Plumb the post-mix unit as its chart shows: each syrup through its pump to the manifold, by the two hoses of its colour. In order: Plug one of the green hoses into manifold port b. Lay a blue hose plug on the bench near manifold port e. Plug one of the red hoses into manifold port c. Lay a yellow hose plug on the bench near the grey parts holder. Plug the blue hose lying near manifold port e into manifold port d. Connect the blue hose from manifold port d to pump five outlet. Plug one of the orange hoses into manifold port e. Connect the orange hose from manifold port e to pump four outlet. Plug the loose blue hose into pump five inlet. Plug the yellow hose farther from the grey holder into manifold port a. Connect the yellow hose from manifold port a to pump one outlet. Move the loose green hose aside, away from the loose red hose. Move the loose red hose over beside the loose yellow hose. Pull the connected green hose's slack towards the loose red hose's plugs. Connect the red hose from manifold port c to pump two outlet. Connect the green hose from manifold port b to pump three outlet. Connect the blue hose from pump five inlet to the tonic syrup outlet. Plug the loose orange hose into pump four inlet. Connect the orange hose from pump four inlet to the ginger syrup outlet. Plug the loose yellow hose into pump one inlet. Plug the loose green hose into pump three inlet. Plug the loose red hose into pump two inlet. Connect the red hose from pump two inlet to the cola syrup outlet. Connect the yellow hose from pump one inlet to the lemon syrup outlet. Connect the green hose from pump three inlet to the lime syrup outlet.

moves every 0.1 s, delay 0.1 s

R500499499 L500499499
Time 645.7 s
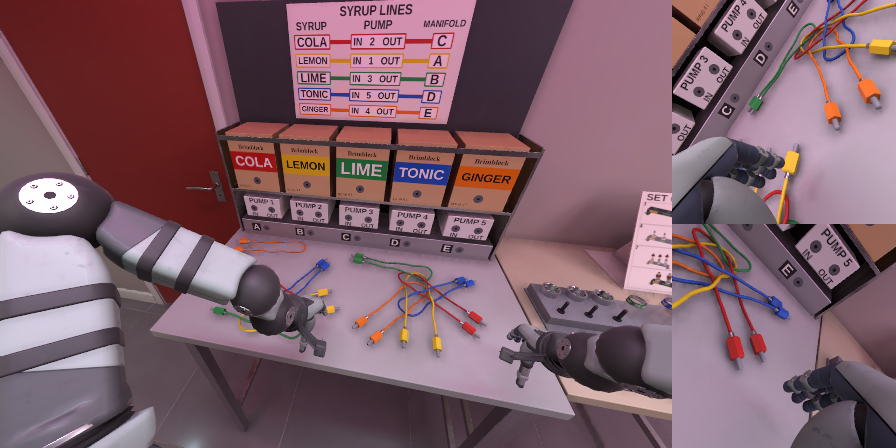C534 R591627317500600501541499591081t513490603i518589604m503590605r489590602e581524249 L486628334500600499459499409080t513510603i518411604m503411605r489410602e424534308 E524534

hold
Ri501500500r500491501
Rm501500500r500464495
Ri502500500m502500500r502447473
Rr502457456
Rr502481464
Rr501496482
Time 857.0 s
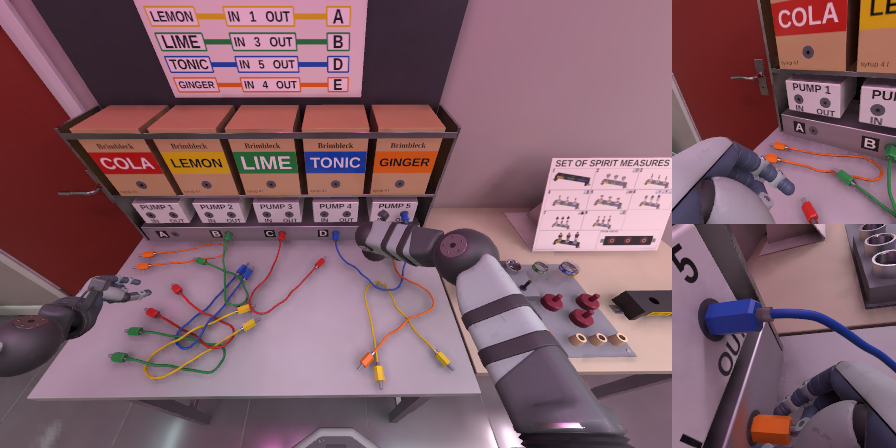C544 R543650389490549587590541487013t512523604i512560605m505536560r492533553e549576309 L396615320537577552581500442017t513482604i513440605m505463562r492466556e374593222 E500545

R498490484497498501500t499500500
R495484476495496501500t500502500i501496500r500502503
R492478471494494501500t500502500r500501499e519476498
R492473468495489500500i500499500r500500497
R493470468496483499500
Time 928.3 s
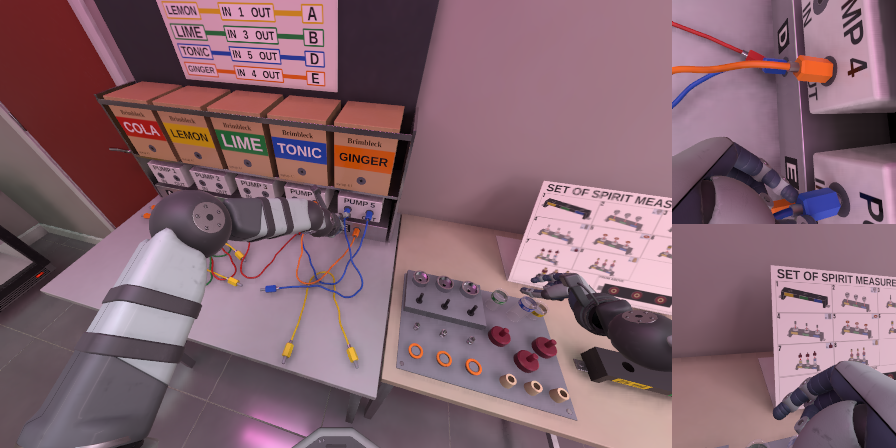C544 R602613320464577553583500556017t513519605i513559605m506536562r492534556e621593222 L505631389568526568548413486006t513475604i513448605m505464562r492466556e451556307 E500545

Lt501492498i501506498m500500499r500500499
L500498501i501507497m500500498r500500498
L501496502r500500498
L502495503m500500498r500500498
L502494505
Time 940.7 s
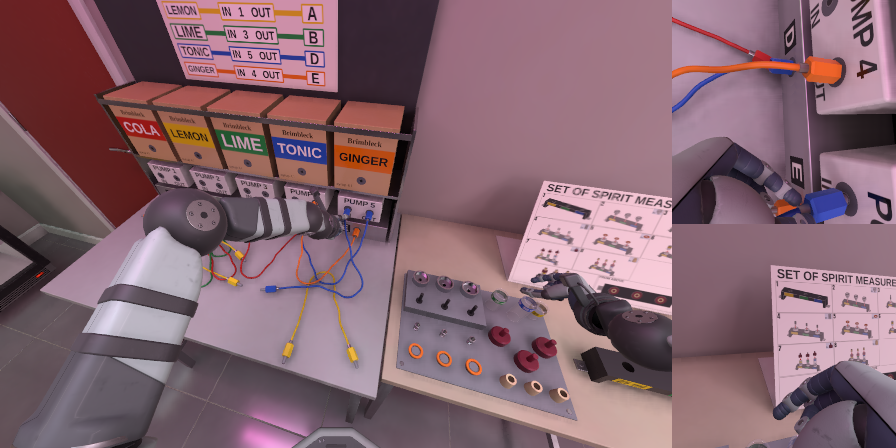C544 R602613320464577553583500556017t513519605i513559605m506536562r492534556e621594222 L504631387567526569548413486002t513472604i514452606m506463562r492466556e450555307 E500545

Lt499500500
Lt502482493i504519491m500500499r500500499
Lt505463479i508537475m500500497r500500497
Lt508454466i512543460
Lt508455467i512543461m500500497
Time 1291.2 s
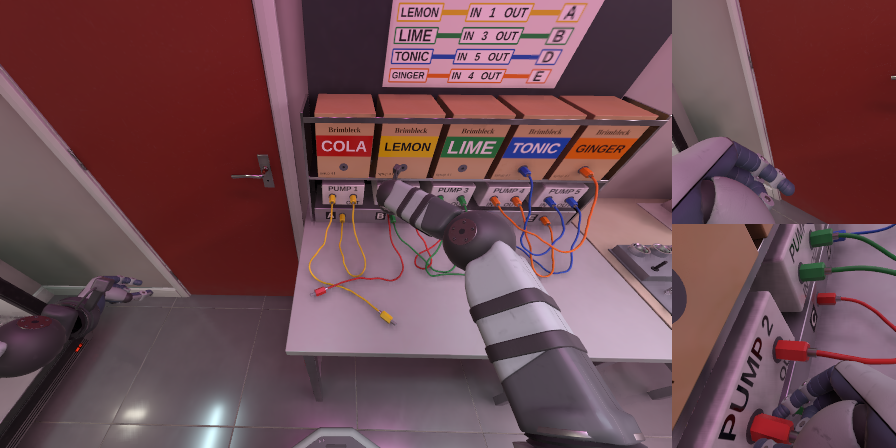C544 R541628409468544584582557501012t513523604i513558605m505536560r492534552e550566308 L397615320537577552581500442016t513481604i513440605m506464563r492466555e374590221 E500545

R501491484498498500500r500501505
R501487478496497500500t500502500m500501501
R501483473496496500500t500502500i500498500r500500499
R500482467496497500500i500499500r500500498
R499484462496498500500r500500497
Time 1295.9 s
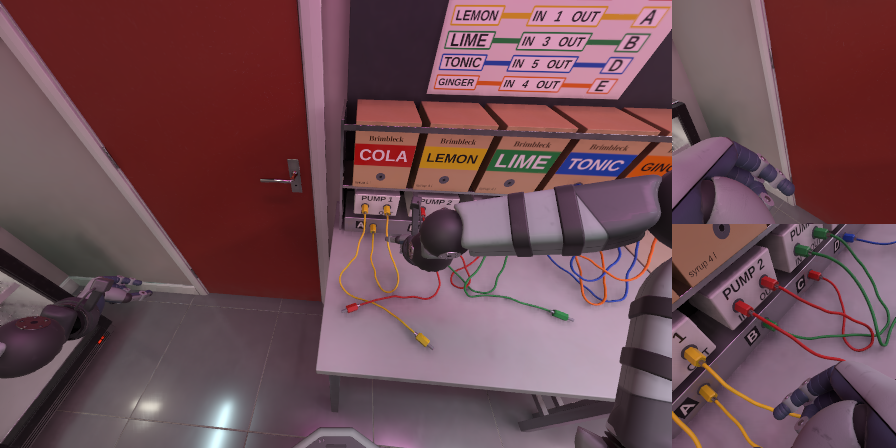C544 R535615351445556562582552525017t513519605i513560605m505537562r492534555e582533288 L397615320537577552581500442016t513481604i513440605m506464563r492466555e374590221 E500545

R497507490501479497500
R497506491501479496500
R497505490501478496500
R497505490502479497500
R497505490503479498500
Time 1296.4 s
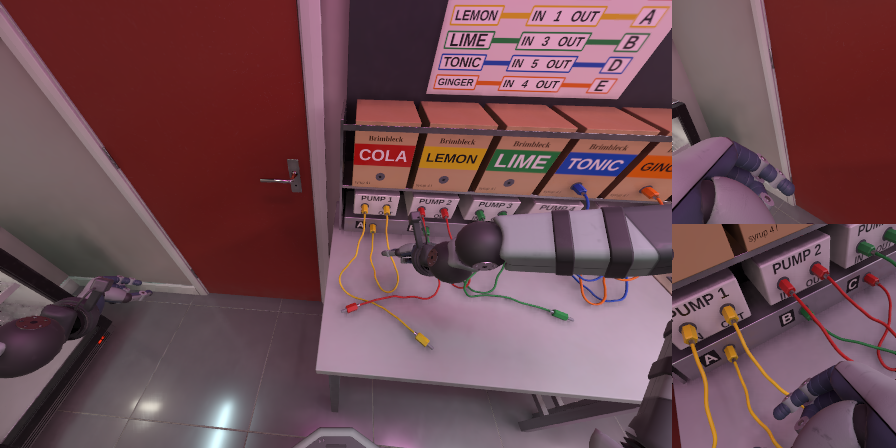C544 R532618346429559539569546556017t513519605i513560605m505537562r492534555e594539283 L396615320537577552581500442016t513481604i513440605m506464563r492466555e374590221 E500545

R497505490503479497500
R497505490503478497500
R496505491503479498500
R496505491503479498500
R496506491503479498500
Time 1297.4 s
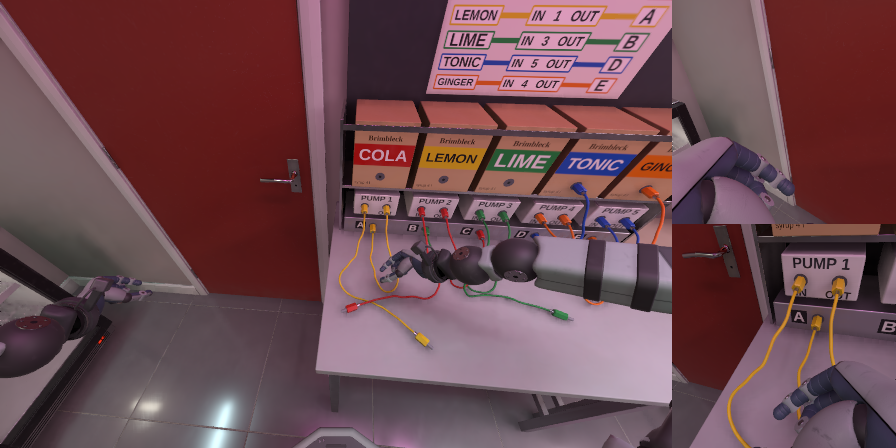C544 R527625335425565486511532594017t513519605i513560605m505537562r492534555e607552277 L396614320537577552581500442016t513481604i513440605m506464563r492466555e373590222 E500545

R496515492504479500500
R496518493504480500500
R497516495503484500500
R499512496502489500500
R500506497501494500500
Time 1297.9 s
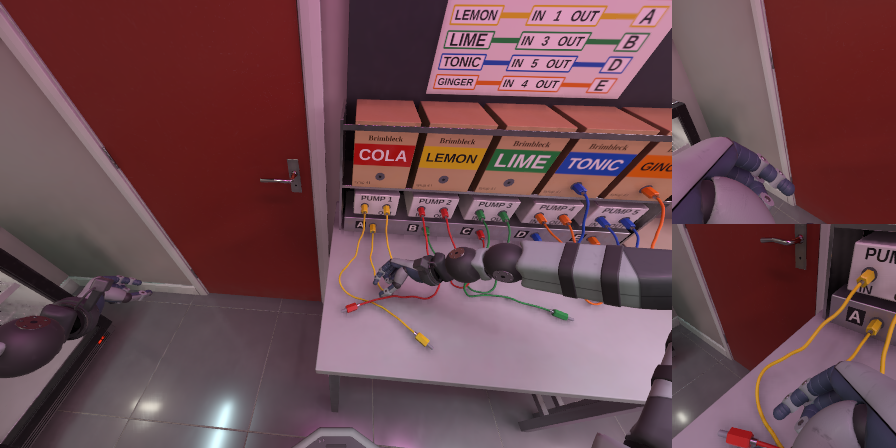C544 R525633331435567465476525594017t513519605i513560605m505537562r492534555e605556282 L396614320537577552581500442016t513481604i513440605m506464563r492466555e374590221 E500545

hold
hold
hold
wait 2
R500500500
hold
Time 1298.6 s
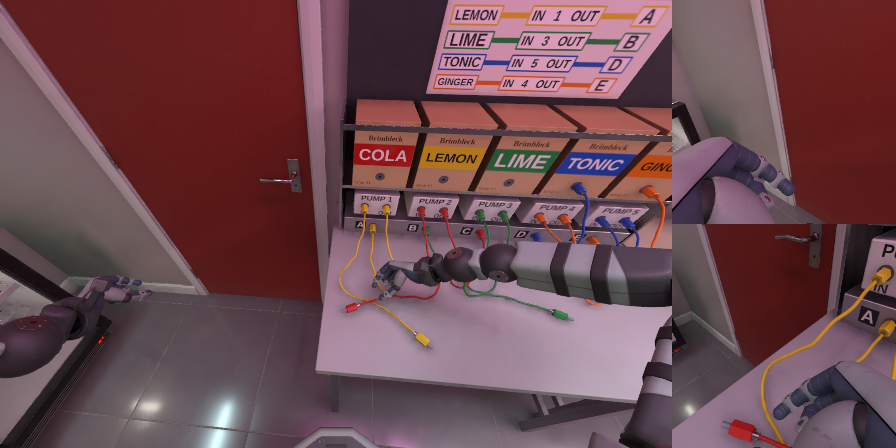C544 R525635331437568462471524593017t513519605i513560605m505537562r492534555e604557283 L396614320537577552581500442016t513481604i513440605m506464563r492466555e374590221 E500545

hold
hold
R494501499506500502500
R487502499511499504500
R482503499515498506500
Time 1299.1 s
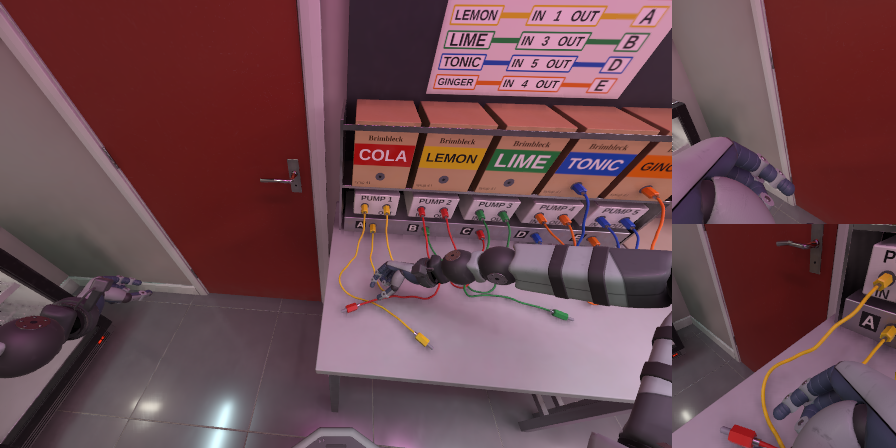C544 R523636331436569466471519594017t513519605i513560605m505537562r492534555e604557284 L396614320537577552581500442016t513481604i513440605m506464563r492466555e374590221 E500545

R480505499518498507500
R479510499519498507500
R481516499517498506500
R488524500511499504500
R495530499
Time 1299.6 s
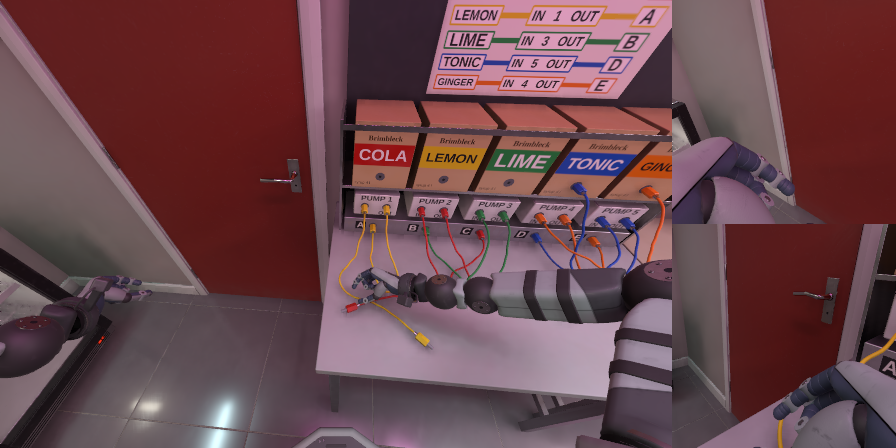C544 R513640332430569483466488594017t513519605i513560605m505537562r492534555e603568288 L396614320537577552581500442016t513481604i513440605m506464563r492466555e374590222 E500545

R499528499501500501500
R501523499
R501518498
R501515498
R501511499
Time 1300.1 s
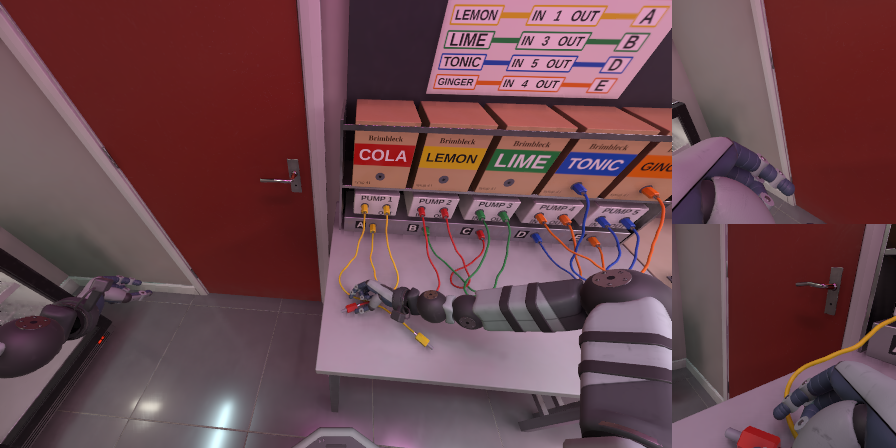C544 R512655332429569486466484593017t513519605i513560605m505537562r492534555e599579291 L396614320537577552581500442016t513481604i513440605m506464563r492466555e374590221 E500545

R501508499
R500504499
hold
Rt498499500
hold
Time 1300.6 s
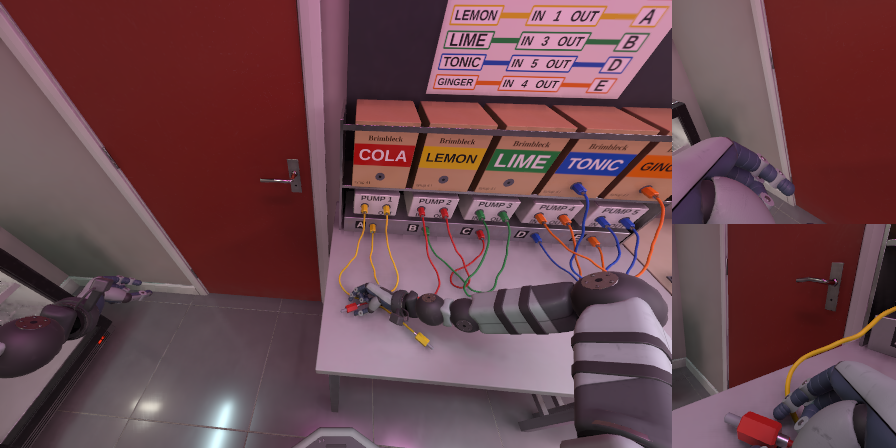C544 R512658332428568486467484593016t514520605i513560605m505537562r492534555e598582292 L396614320537577552581500442016t513481604i513440605m506464563r492466555e374590222 E500545

Rt498502500i500498500
Rt499505500i500495500
Ri500495500
Rt499505500i500495500
Rt498505500i500495500
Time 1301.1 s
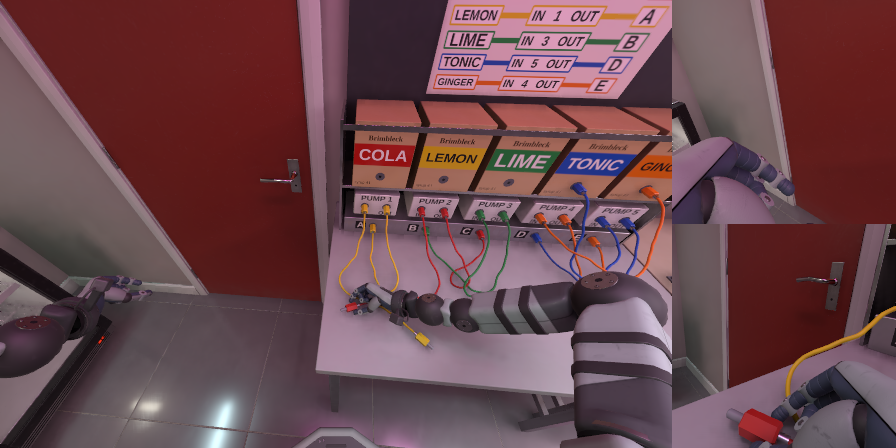C544 R512658332429569486467484593010t514524605i513556605m505537562r492534555e598582292 L396614320537577552581500442016t513481604i513440605m506464563r492466555e374590222 E500545

Rt498504499i500496499
Rt500514496i502486496m500500498r500500498
Rt501522491i504478491m500500497
R501499500t501517494i503484494r500500497
R501494499m500500497
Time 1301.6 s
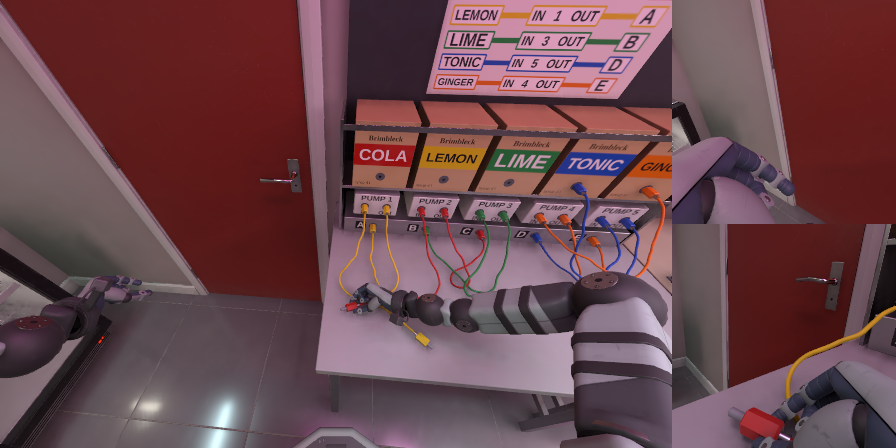C544 R512658332429569486467484593005t514527604i513552605m505537560r492534554e598582292 L396614320537577552581500442016t513481604i513440605m506464563r492466555e374590221 E500545

R501488499r500500498e505496496
R500483499m500500497r500500498e507491495
R500481499e504490497
R500484499m500500497r500500498e503489498
R501489499
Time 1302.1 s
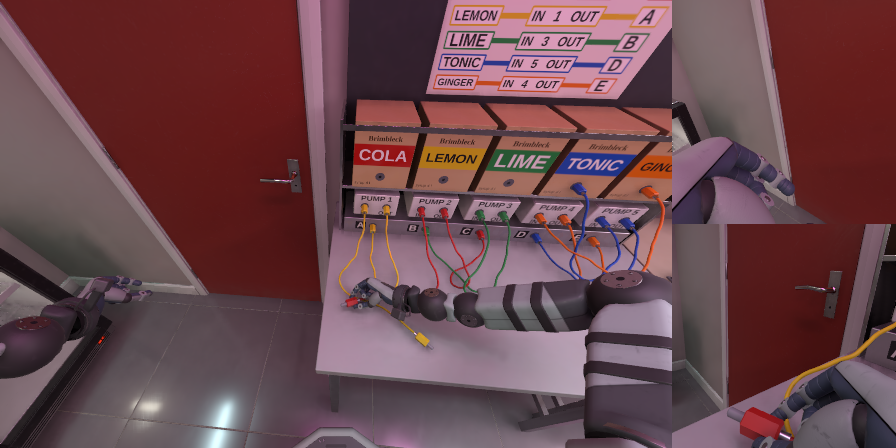C544 R512651332429569486467484593005t514527604i514552605m505537556r492534551e600578291 L396615320537577552581500442016t513481604i513440605m506464563r492466555e374590221 E500545

R501494499m500500498r500500498
hold
Rm500501498r500501498
hold
R500498499500501501500
R501493498496503500500
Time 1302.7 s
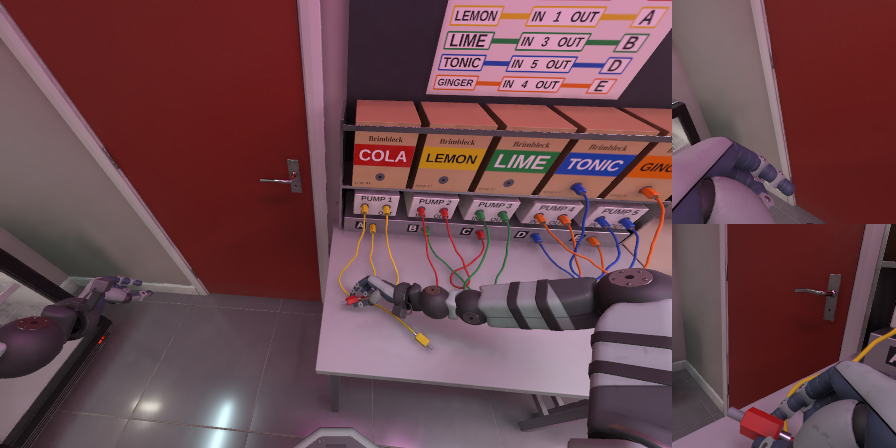C544 R512649332428568486467484593006t514527604i514552605m505538553r492535547e601576290 L396615320537577552581500442016t513481604i513440605m506464563r492466555e374590221 E500545

R502487496491506498500r500501499
R502482496487508498500
R502478496484510498500
R502476496484512498500
R503476497486513498500t501517494i502483494
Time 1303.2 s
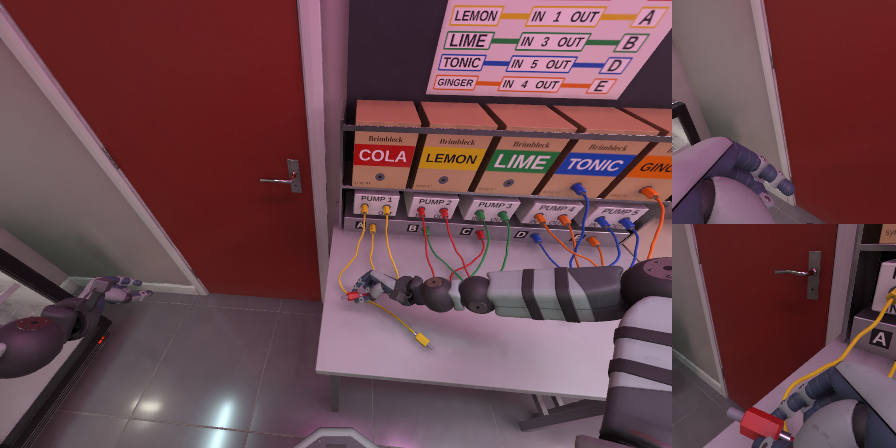C544 R512642331428567482478502598006t513527604i514552605m505538553r492536546e602568288 L396615320537577552581500442016t513481604i513440605m506464563r492466555e374590221 E500545

R504476499487515499500t501516495i502484495
R504475501488516500500
R505475502490517500500t501515495
R505475502492518500500t501514495i502484494
R505475504493519500500t502513496i502486495
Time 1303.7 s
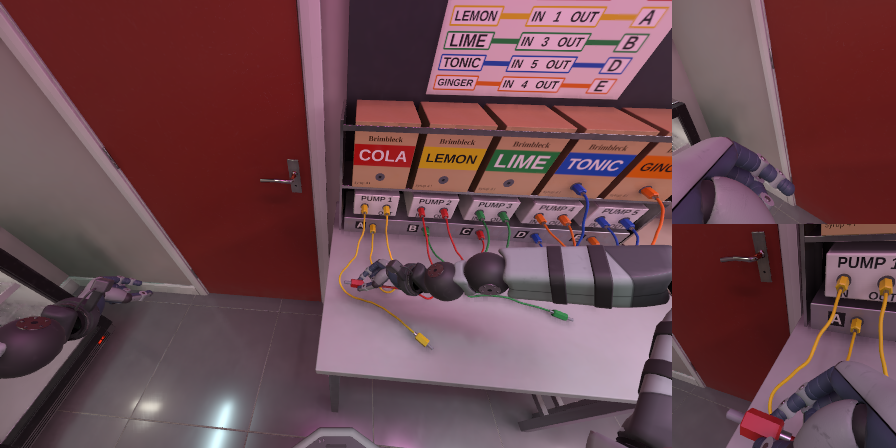C544 R514627331423563490509527596006t513527604i513553606m505538553r492536546e602555285 L396615320537577552581500442016t513481604i513440605m506464563r492466555e374590221 E500545

R505476505495519499500t502512496i502487495
R506476506496520499500t502513496
R505477507497520499500t502515495i503484494
R505478508498520499500t503521492i504479491e478474500
R505478508498521499500t503526489i504474488e475474500
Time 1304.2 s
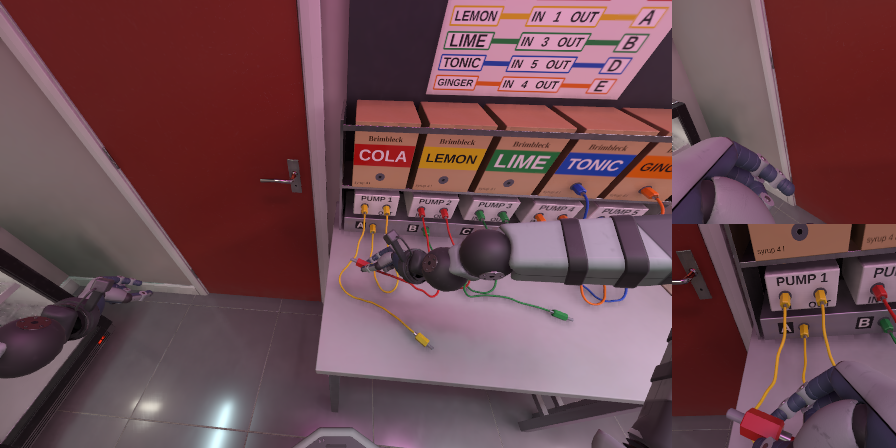C544 R517615336424564512543535584006t513527604i514552605m505538553r492536546e596540283 L396615320537577552581500442016t513481604i513440605m506464563r492466555e374590221 E500545

R506478509497521499500t503525490i504476489
R506479511497520500500t503520492i504480492
R506481514497520501500t502518493i502481492
R507483516497520501500t503514495i499484494
R507486518497520502500t505513496
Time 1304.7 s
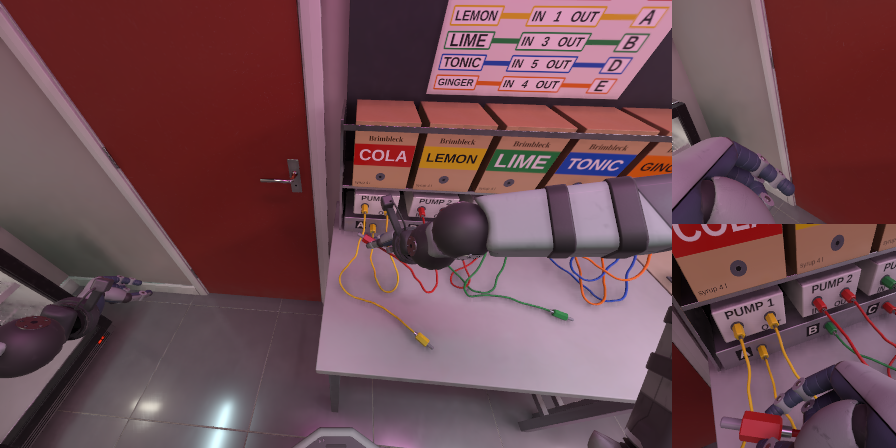C544 R520604343433565536570539560005t510528604i515552605m505538553r492536546e583527282 L397615320537577552581500442016t513481604i513440605m506464563r492466555e374590222 E500545

R508487521497520503500t506515495
R508490525496520503500
R509493528497520504500
R509496531497519505500
R509497533498519506500
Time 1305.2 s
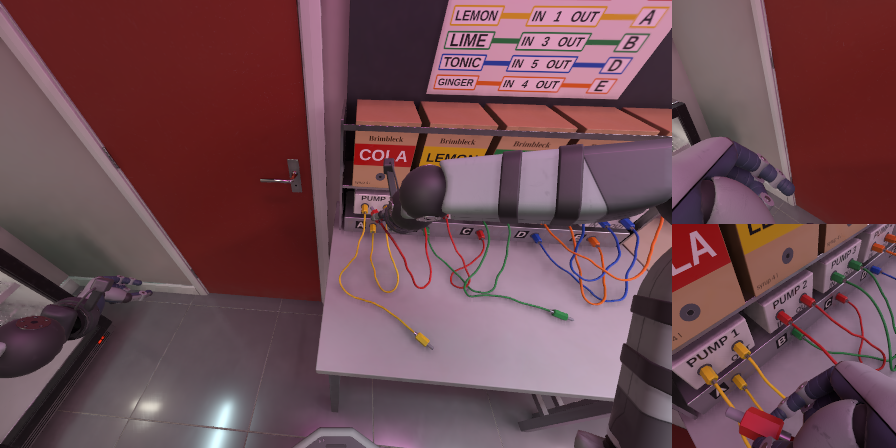C544 R524599356445565552583546531006t514527604i514552605m505538553r492536546e571524285 L397615320537577552581500442016t513481604i513440605m506464563r492466555e374590222 E500545

R510498534498519506500
R509498534499518506500
R509499535499518506500
R508500534500516506500t502519493i502481493
R506503531500510504500t502517494i501483494
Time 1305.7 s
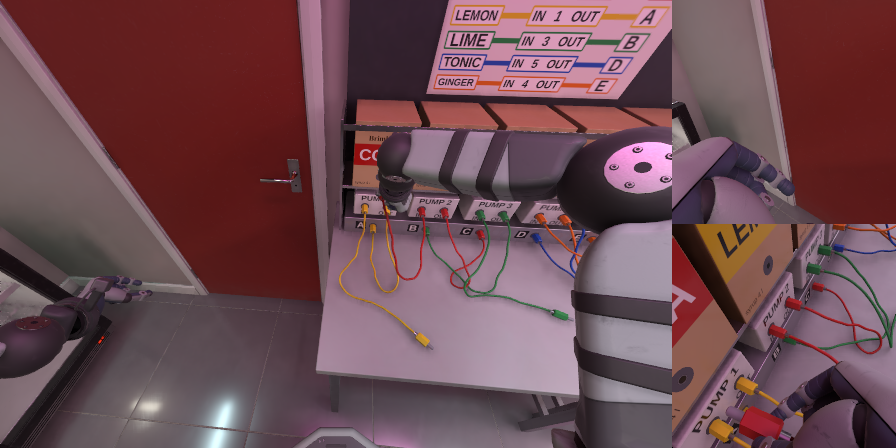C544 R529598377460561568582557498006t514527604i514552605m505538553r492536546e561530293 L397615320537577552581500442016t513481604i513440605m506464563r492466555e374590221 E500545

R505505526500505502500t503520493i503480492
R504505518501502501500t503519493i504481492
R503503511t502515495i502485494
R502501505i498484494
hold
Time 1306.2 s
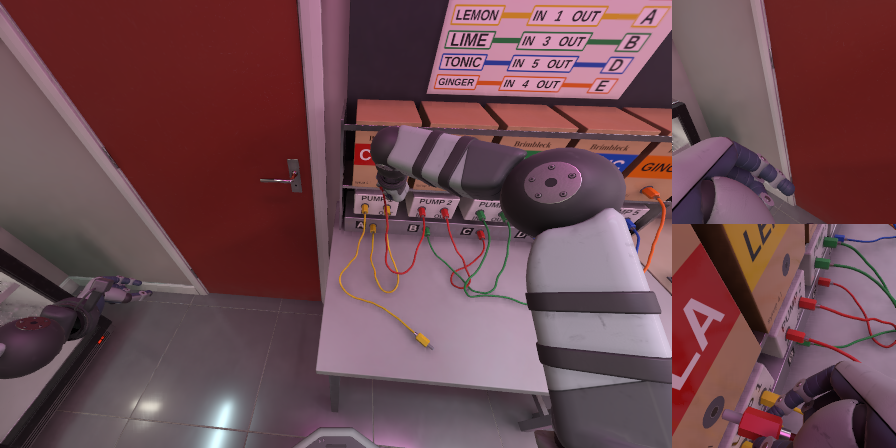C544 R531600389463560571580559492005t513528604i516553606m505538553r492536546e553538299 L397615319537577552581500442016t513481604i513440605m506464563r492466555e374590221 E500545

Rt504515495
hold
hold
hold
R502499498t501515495i502484494
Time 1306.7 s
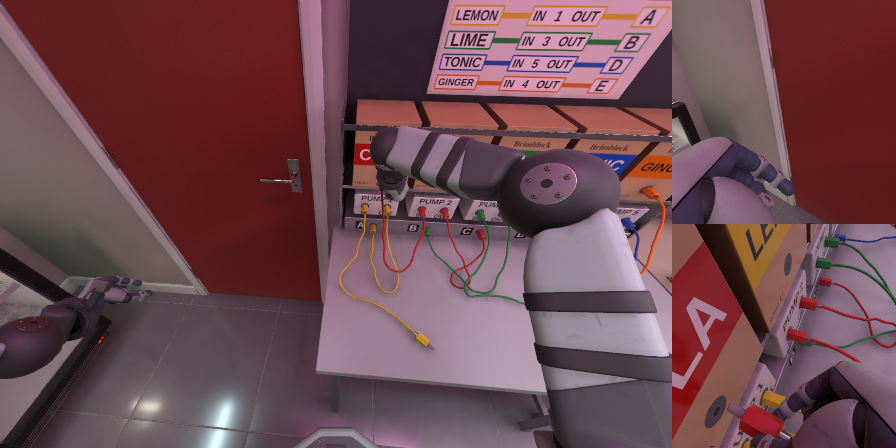C544 R531600389463560571580559492005t516527604i513553606m505538553r492536546e553538299 L397615319537577552581500442016t513481604i513440605m506464563r492466555e374590221 E500545

hold
hold
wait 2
Rt500515495
hold
hold
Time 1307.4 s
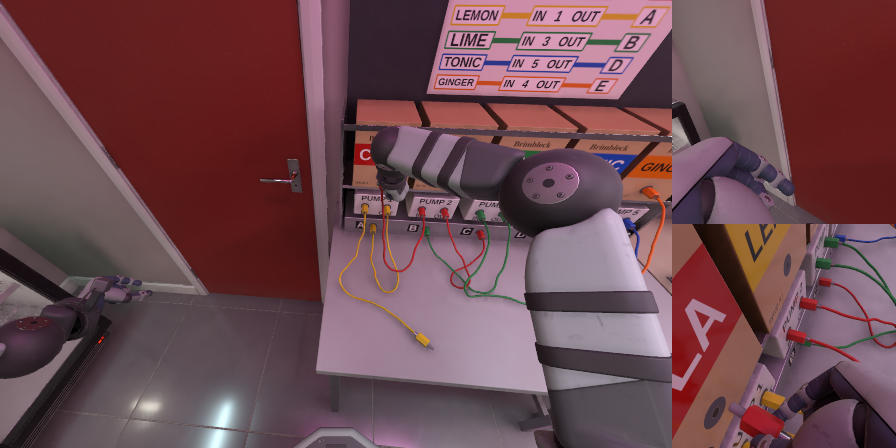C544 R531600389463560571580559492005t515527604i513552605m505538553r492536546e553538299 L397615319537577552581500442016t513481604i513440605m506464563r492466555e374590221 E500545

hold
hold
hold
R501500500498497500500
R500500502497494500500t500515495
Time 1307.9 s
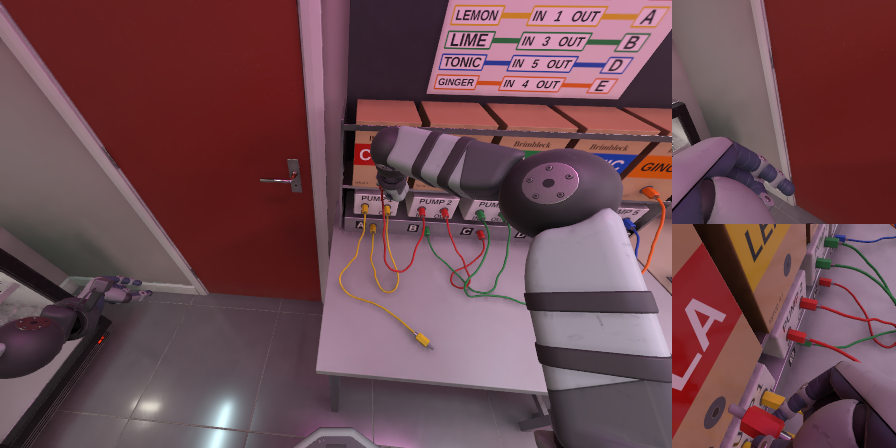C544 R531600389462560571580559492005t515527604i513552605m505538553r492536546e553538299 L397615319537577552581500442016t513481604i513440605m506464563r492466555e374590221 E500545

R500500503497493501500
R501500503497494501500
R501500502499496500500
R501499500500498500500
R501499498
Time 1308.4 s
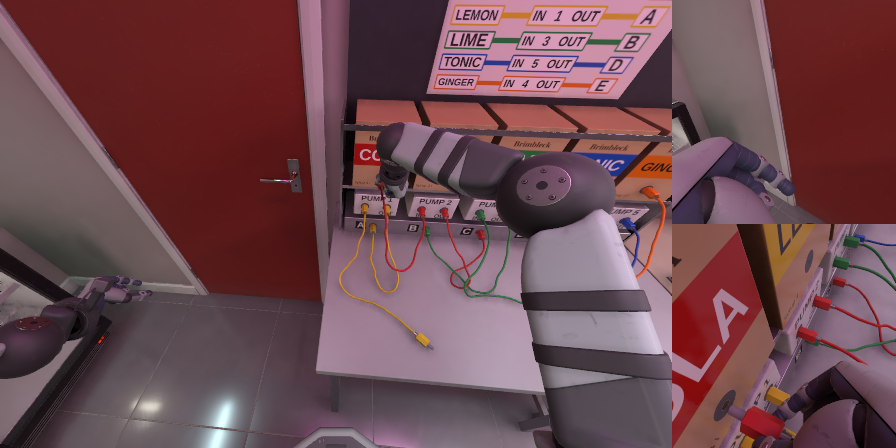C544 R530601391455563564581559498005t514527604i513553605m505538553r492536546e553539300 L397615319537577552581500442016t513481604i513440605m506464563r492466555e374590221 E500545

hold
hold
hold
hold
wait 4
R501499499499502500500
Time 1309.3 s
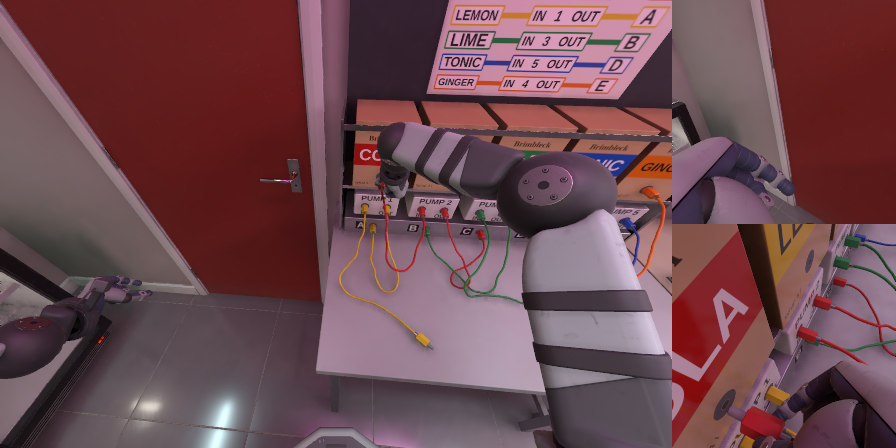C544 R530600390455563564580559498005t513527604i513553605m505538553r492536546e554539300 L397615319537577552581500442016t513481604i513440605m506464563r492466555e374590221 E500545

R501499500498503500500
R500499501498503500500t500515495i503483494
R501499501498503500500
R502500502
R502500502500501500500
